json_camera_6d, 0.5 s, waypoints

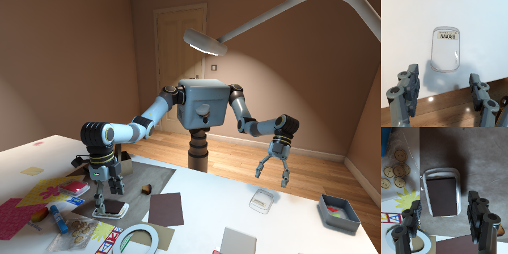R -260 238 553, 1 95 30, 16 -30 94, 71. L 294 201 637, -37 92 -17, -78 -21 59, 76. Camera 448, 1 -94 -33
{"right": {"position": [-0.260, 0.238, 0.553], "rotation": [-0.988, -0.040, 0.150, 0.155, -0.300, 0.941], "gripper": 0.071}, "left": {"position": [0.294, 0.201, 0.637], "rotation": [-0.501, -0.345, -0.794, -0.784, -0.209, 0.585], "gripper": 0.076}}

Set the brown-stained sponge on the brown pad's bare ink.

{"right": {"position": [-0.165, 0.207, 0.608], "rotation": [-0.812, 0.067, 0.580, 0.555, -0.222, 0.802], "gripper": 0.071}, "left": {"position": [0.331, 0.160, 0.667], "rotation": [-0.503, -0.342, -0.794, -0.780, -0.216, 0.587], "gripper": 0.076}}
